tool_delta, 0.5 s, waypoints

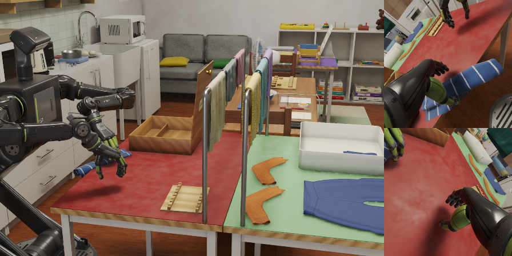R -307 693 1633, 0 100 0, 89 0 46, 50, tips 15 14 125, 21 79 126, 4 80 125, -12 80 122, -27 82 109. L -378 712 1879, 1 100 -3, -77 2 64, 83, tips 15 2 125, 21 -96 126, 4 -96 125, -13 -97 122, -28 -96 107. Base. Camera 1527, 0 30 95, 100 1 0

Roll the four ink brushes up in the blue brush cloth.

R500500500t500500500i500500500m500500500r500500500l500501500 L500502516500500500499t500500500i500500500m500500500r500500500l500499500
